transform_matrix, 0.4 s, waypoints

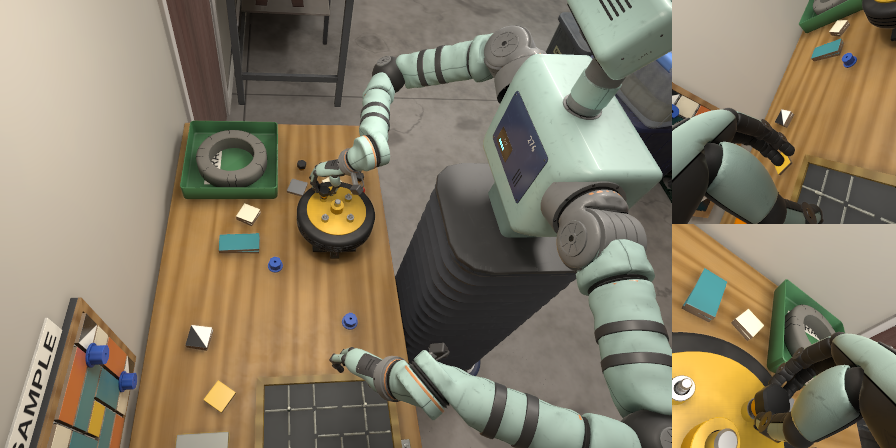R 426 -114 1009, -1 0 -100, 90 -43 -1, 21, tips 14 22 104, 20 57 105, 5 56 105. L 399 377 1103, 0 0 -100, -83 56 1, 47, tips 13 -9 105, 20 -69 106, 6 -69 105. Base. Camera 522 587 1898, -11 -55 -83, -99 6 9
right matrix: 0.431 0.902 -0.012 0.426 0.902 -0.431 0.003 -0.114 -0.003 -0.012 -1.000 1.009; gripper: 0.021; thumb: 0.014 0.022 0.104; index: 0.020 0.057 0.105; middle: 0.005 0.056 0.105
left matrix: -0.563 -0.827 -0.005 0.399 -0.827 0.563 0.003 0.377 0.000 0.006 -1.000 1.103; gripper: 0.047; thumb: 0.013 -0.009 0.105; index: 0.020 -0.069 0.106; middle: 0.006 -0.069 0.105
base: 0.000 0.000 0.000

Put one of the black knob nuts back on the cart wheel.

right matrix: 0.606 0.796 -0.003 0.427 0.796 -0.606 -0.004 -0.115 -0.004 0.000 -1.000 1.008; gripper: 0.024; thumb: 0.014 0.021 0.104; index: 0.020 0.058 0.105; middle: 0.005 0.058 0.105
left matrix: -0.563 -0.826 -0.004 0.399 -0.826 0.563 0.005 0.376 -0.001 0.006 -1.000 1.103; thumb: 0.013 -0.010 0.105; index: 0.020 -0.069 0.105; middle: 0.005 -0.068 0.105
